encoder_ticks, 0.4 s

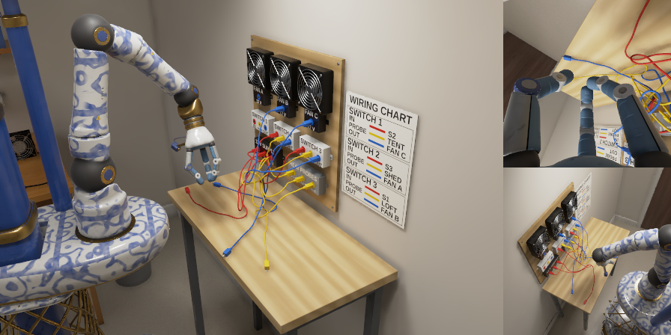R joints -44 7 -14 130 -30 56 30, 367 53 167, 11 -45 -89, 95 32 -4, 15, tips 0 -30 147, 7 4 147, -8 4 147. Torso joints 508. Base. Camera 179 -1123 771, 23 87 -44, 96 -28 -4
1546,2124,1885,3523,1705,2683,2393,15,0,-30,147,7,4,147,-8,4,147,508,0,0,2048

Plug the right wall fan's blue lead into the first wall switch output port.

1601,2179,1838,3523,1741,2665,2476,15,0,-29,147,7,4,147,-7,4,147,508,0,0,2048
